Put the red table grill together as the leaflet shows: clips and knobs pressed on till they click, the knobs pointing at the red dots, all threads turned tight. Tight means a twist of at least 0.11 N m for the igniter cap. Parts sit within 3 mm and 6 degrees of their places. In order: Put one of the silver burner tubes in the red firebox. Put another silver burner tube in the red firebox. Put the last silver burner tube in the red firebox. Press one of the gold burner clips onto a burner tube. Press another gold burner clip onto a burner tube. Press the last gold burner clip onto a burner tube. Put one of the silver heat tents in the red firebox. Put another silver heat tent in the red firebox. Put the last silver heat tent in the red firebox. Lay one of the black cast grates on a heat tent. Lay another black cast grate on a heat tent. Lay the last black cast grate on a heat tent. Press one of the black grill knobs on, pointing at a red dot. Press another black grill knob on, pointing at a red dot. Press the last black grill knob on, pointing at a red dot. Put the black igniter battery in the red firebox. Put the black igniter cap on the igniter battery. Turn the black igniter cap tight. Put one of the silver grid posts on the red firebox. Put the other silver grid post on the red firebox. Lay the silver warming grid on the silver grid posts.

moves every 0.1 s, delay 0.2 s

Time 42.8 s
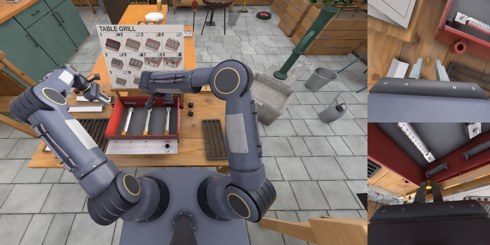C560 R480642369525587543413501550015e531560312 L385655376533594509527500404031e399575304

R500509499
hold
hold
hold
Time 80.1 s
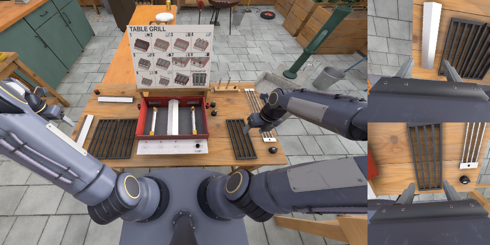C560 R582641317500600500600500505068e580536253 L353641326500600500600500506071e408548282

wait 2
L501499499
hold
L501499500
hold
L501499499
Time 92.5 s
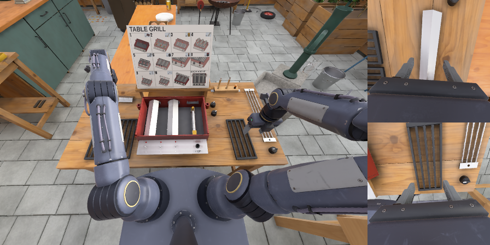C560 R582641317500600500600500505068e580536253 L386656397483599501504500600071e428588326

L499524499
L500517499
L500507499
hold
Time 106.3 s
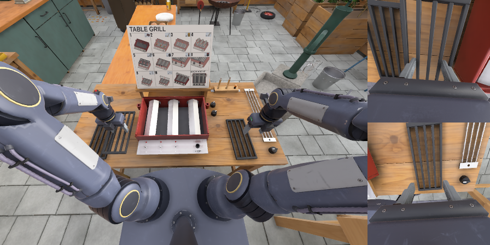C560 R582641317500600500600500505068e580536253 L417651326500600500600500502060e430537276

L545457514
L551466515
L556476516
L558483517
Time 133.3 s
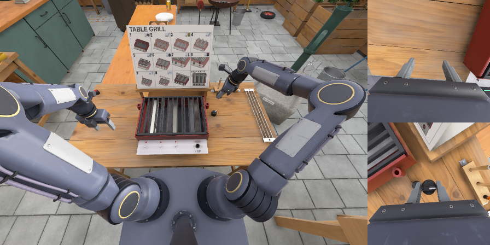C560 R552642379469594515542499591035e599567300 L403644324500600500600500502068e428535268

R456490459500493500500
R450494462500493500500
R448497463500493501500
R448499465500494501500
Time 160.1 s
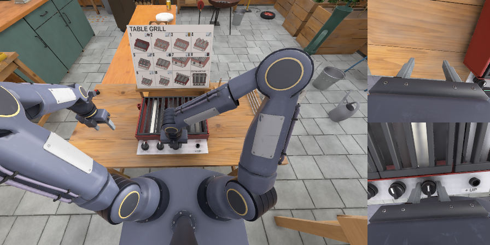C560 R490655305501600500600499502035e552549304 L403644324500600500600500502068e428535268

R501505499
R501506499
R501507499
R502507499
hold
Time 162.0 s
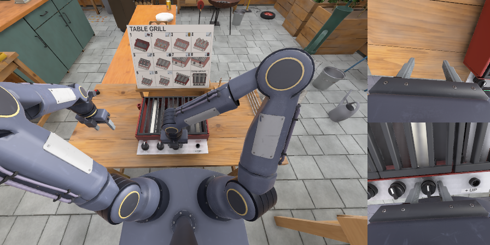C560 R490655305500600500600500502045e552549304 L403644324500600500600500502068e428535268

R500480499e509495494
R505468503e518492487
R512460509501500500500e526489481
R523463518501501500500
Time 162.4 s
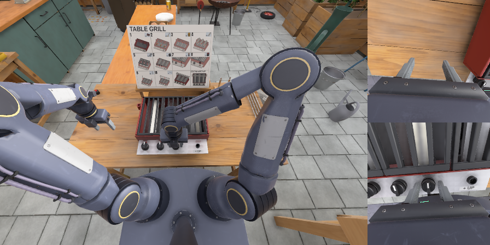C560 R490651305500600500600500502044e554548302 L403644324500600500600500502068e428535268

R535473528502502500500
R543483536503502500500
R546490539504503500500
R547495540505503499500
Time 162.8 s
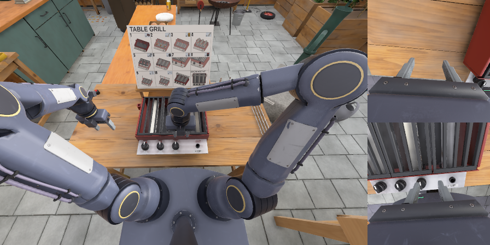C560 R499636313500600502600500500044e567543293 L403644324500600500600500502068e428535269

R546498540505503499500
R545500540504504499500
R545501542505504499500
R544502543505503500500e514508503
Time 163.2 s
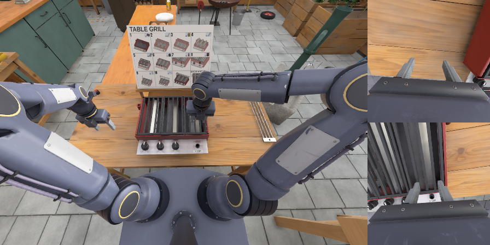C560 R519633331500600508600500496044e577542285 L403644324500600500600500502068e428535269

R541503543505503500500e513510508
R540504544505504499500e510511511
R541504546505504499500
R540505547505503499500
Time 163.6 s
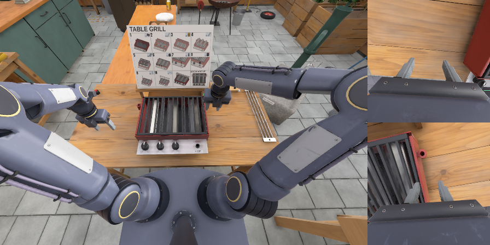C560 R538634349501599514600500491044e583545286 L403644324500600500600500502068e428535268

R538506547505503499500
R536506548505503499500
R535506547505503499500
R535507547505504499500
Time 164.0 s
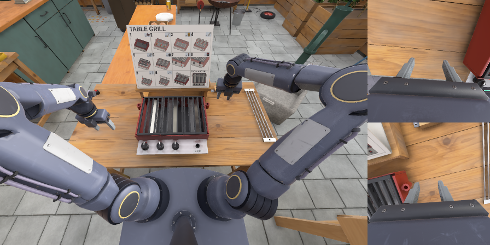C560 R556637370503598520599500486044e587551293 L403644324500600500600500502068e428535268

R535507549505504499500e506528527
R534507549505503499500
R534507549506503499500
R532506547505503499500
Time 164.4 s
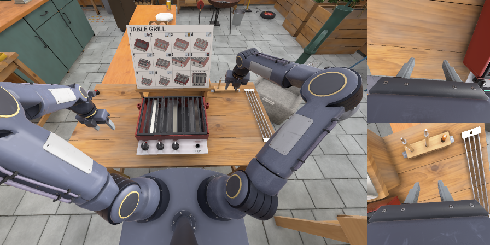C560 R572640392506596526598499481044e589562303 L403644324500600500600500502068e428535268

R528505542504502500500
R524505536503501500500
R519504528502501499500
R510502518
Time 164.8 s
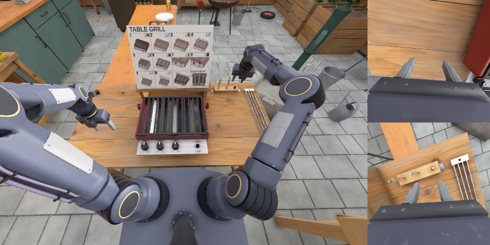C560 R586643412507595532597500477044e588576315 L403644323500600500600500502068e428535268

R503500507
R499499501
hold
hold
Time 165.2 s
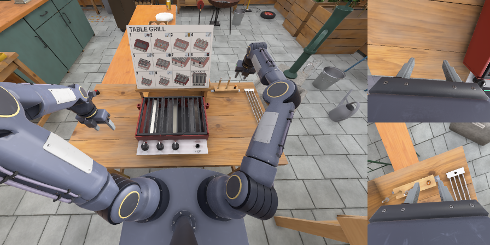C560 R592645420508594533597500476044e584586322 L403644323500600500600500502068e428535268

hold
hold
R498499499
hold
hold
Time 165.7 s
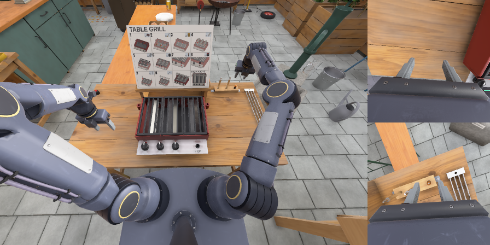C560 R592645420508594533597500476044e584586322 L403644323500600500600500502068e428535268

R500499498
hold
R500501499
R500510499
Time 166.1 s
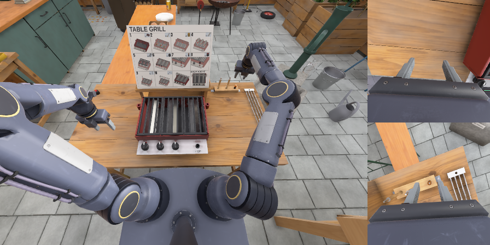C560 R591645420508594533597500476044e584586322 L403644323500600500600500502068e428535268

R500521499
R500528499
R500530499
R500524498
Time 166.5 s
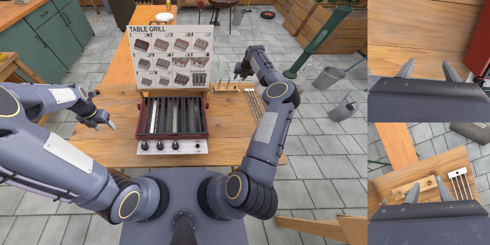C560 R591649420508594533597500476044e584587322 L403644323500600500600500502068e428535268

R500516498
R500507499
R500502499
hold
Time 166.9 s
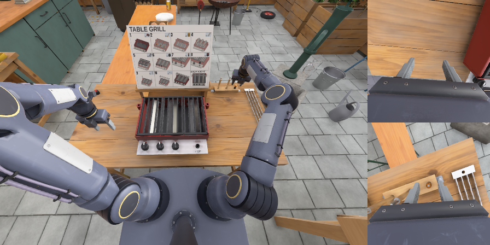C560 R591660420508594533597500476044e585591323 L403644323500600500600500502068e428535268

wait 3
R500499499500500500460
R500499499500500500460
R499499499500500500460
hold
R500499498500500500463
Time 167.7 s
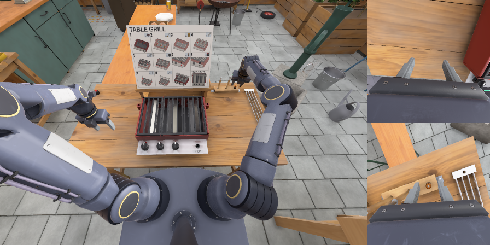C560 R592661420508594533597500476043e585591323 L403644323500600500600500502068e428535268

hold
R500499499
hold
R500493499
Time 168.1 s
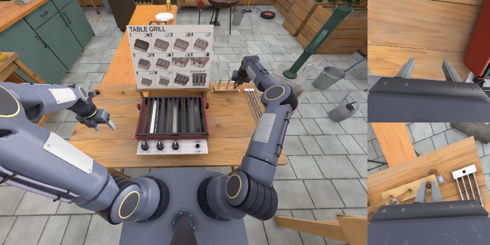C560 R592661420508594533597500476012e586591323 L403644323500600500600500502068e428535268

R500481499
R495473490e505483491
R487473475500502500500
R480474461500504500500
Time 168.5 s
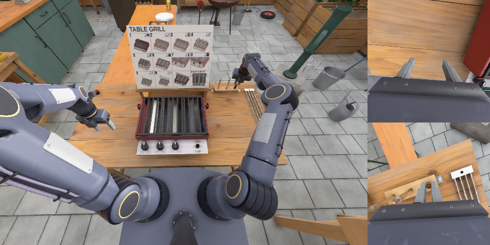C560 R591656420508594533597500476012e585590323 L403644323500600500600500502068e428535268

R476475453500507500500
R474477449500509501500
R474479448499511501500
R474480447499511500500e493464468
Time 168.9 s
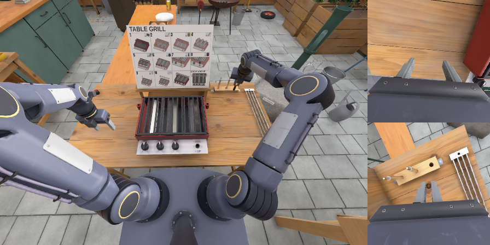C560 R582645403511594533595500469012e589571311 L403644323500600500600500502068e428535268

R473479447499511500500
R472480448499511500500
R471481449499511501500
R470482447499512501500
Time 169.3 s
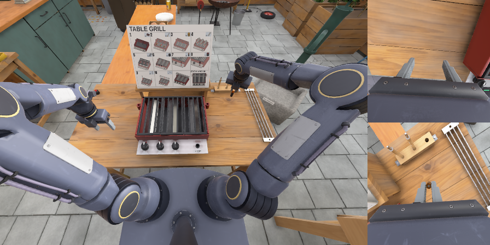C560 R571636381516594531589500454012e586553296 L403644324500600500600500502068e428535268

R470483446499512500500
R469486448499511500500
R467488449500511500500
R466489449500511500500
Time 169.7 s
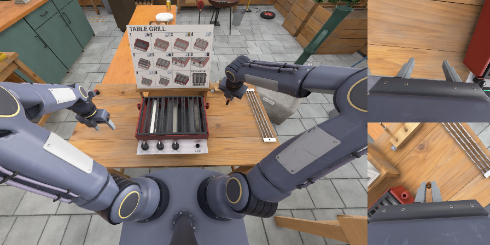C560 R558629358521594528579500439012e581542281 L403644324500600500600500502068e428535268

R464491449499511500500
R463494450499511501500
R462497451499511501500
R460501451499511500500e491499507
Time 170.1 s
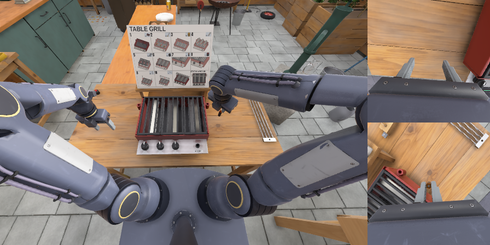C560 R543625337526594524568500427012e577537271 L403644324500600500600500502068e428535268

R460505453499511500500e488500516
R463512457499509501500
R468520462499506501500
R477525472499504500500
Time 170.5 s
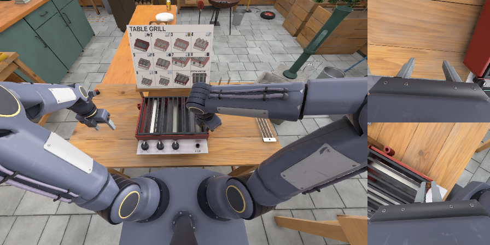C560 R526626316529594519556500417012e573536272 L403644324500600500600500502068e428535268

R486526483
R494520492
R498509497500500501500
hold
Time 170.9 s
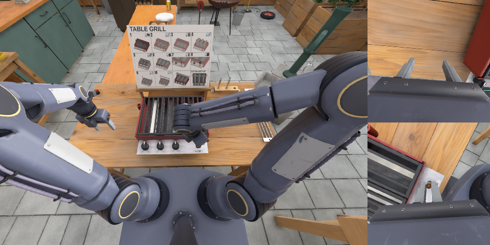C560 R518637306530594517552499414012e564537282 L403644324500600500600500502068e428535268

hold
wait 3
R502500499
hold
hold
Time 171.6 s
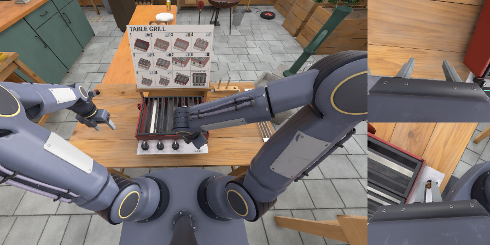C560 R518638306530594517552499414012e563538284 L403644324500600500600500502068e428535268

hold
R501507499
R501514498
R500516498
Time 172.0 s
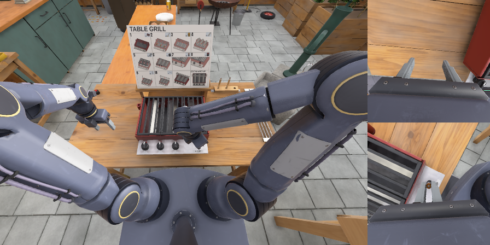C560 R518639306530594517552500414012e563538284 L403644324500600500600500502068e428535268

R500515499
R501515499
R500515499
R500514499
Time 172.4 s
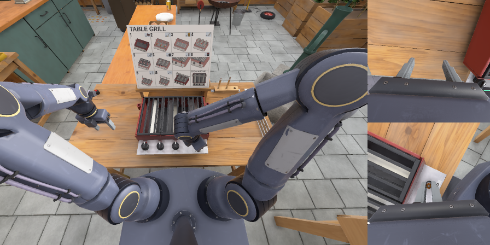C560 R518646306530594517552499414012e560539288 L403644324500600500600500502068e428535268

R501513499
R501508499
hold
hold
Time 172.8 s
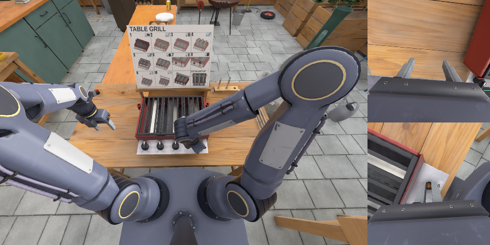C560 R518652306530594517552499414012e556541292 L403644324500600500600500502068e428535268

R501500499500500500510
hold
hold
hold
R501497500
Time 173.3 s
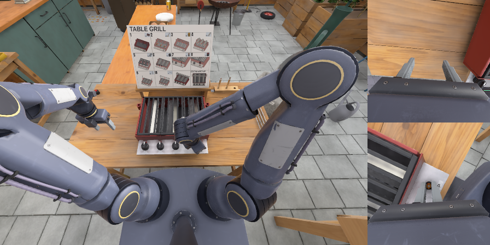C560 R518652306530594517552499414019e556542293 L403644324500600500600500502068e428535268

R502486500e511497493
R505474503500500501500
R515468510499500503500
R525469519497500506500
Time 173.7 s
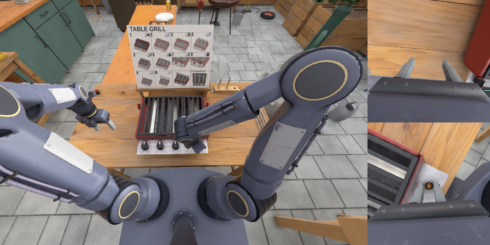C560 R518650306530594517552499414022e558541291 L403644324500600500600500502068e428535268

R534472527495500508500
R540478531494500510500
R542483533493500511500
R543486534494500510500
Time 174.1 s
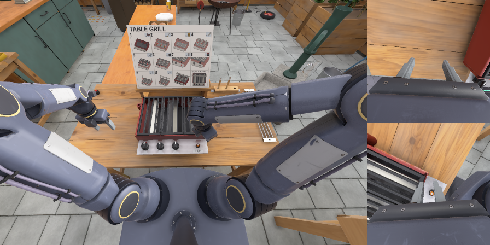C560 R528637314522597513552500414022e573537276 L403644324500600500600500502068e428535269

R540489532495499509500
R535492527495499508500
R530494523497500506500
R521496516499500503500
